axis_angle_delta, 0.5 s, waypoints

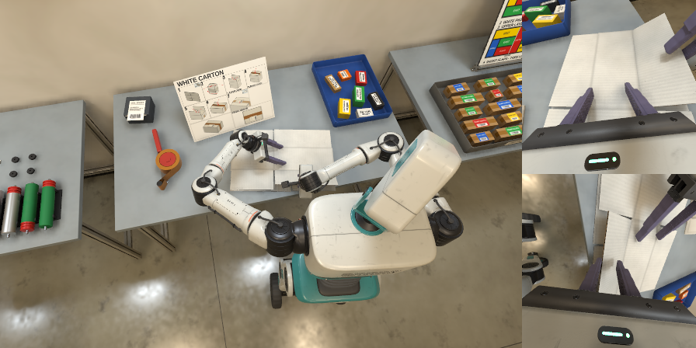R 358 102 71, 41 -3 -91, 91 -7 41, 36. L 512 169 31, 5 -72 -69, -100 -7 0, 75. Base. Camera -154 318 1264, 42 -4 -91, -6 -100 1

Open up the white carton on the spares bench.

right position: 3.8 -0.2 3.4; rotation: 0.83 -0.50 0.26 1.5; gripper: 3.4
left position: -0.3 0.2 -1.3; rotation: 0.97 0.21 -0.14 1.3
base: 0.0 0.0 0.0
